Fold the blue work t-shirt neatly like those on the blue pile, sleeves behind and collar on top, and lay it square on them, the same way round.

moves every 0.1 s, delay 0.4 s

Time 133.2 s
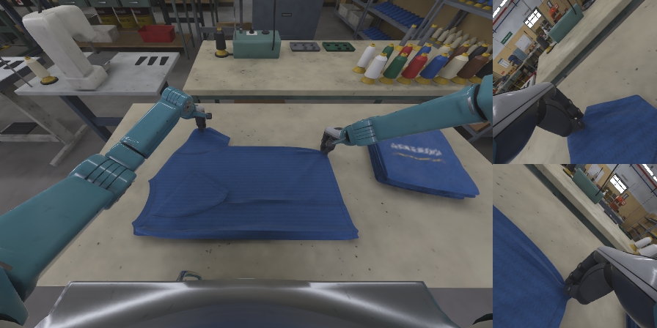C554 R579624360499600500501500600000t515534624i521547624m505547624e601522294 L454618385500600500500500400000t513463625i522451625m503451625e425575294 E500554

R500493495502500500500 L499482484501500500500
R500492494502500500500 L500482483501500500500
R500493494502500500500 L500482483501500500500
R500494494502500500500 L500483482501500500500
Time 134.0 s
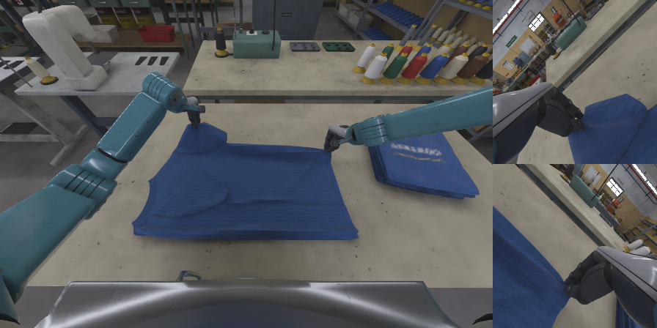C554 R579618356500600504501496600000t515535624i521547624m505547624e606517289 L453601372500600503500503400000t513463625i522451625m503451625e415577289 E500554

R500497493503500500500 L500492479501500500500
R500497492503500500500 L500493478501500500500
R500498491503500500500 L500493478501500500500
R500497491503500500500 L500493477501500500500
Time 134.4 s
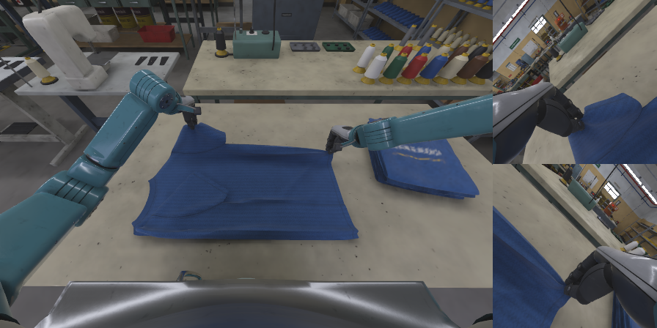C554 R579616353500600507501493600000t515535624i521547624m505547624e610517286 L453595364500600506500506400000t513463625i522451625m503451625e410578286 E500554

R500498490502500500500 L500494477501500500500
R500498491502500501500 L500496479501500500500
R500499493502500500500 L500498481501500500500
R500500494502500500500 L500499486
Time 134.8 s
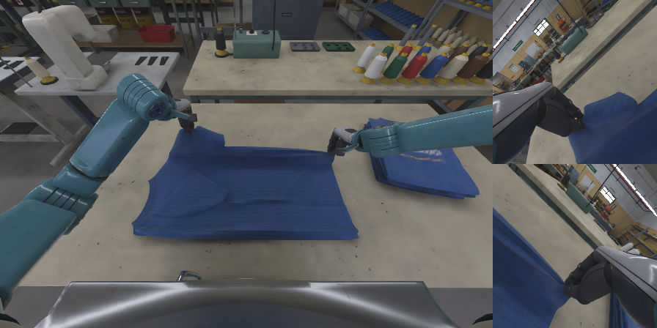C554 R579614349500599511501489599000t515535624i521547624m505547624e614518282 L453592355500600508500508400000t513463625i522451625m503451625e405579283 E500554

R500500496 L500499490
R500501498 L500499495
hold
hold
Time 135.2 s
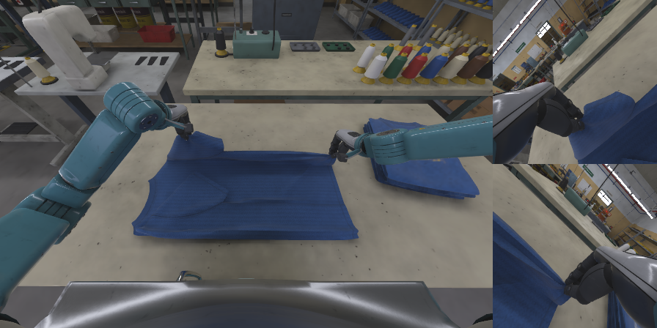C554 R579613346500599515501485599000t515535624i521547624m505547624e618520279 L453590346500599510500510401000t513463625i522451625m503451625e402581279 E500554

hold
hold
hold
hold
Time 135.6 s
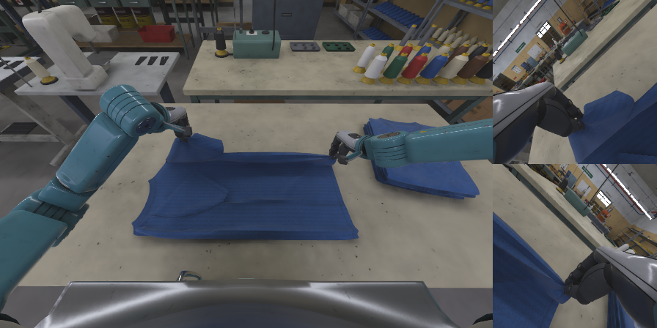C554 R579613345500599515501485599000t515535624i521547624m505547624e619520278 L453590344500599510500510401000t513463625i522451625m503451625e401581278 E500554

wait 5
R500500501 L500500501 B499500500
R500500503 L500500503 B497500500
R500500506 L500500506 B494500500
R500499508 L500500508 B492500500
R500499510 L500500510 B490500500
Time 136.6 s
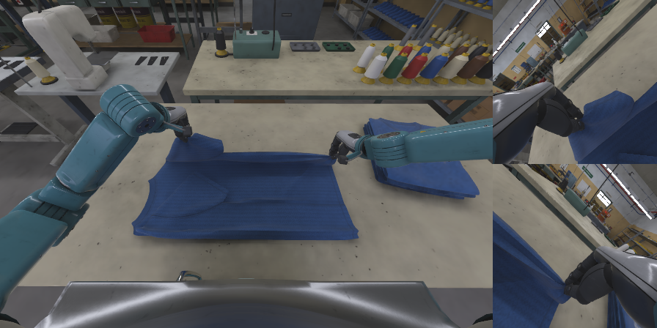C554 R579613345500599515501485599000t515535624i521547624m505547624e619520278 L453590344500599510500510401000t513463625i522451625m503451625e401581278 E500554

R500500512 L500500512 B488500500
R500500513 L500500513501500500500 B487500500
R500500514 L500500514 B486500500
R500500515 L500500515 B486500500
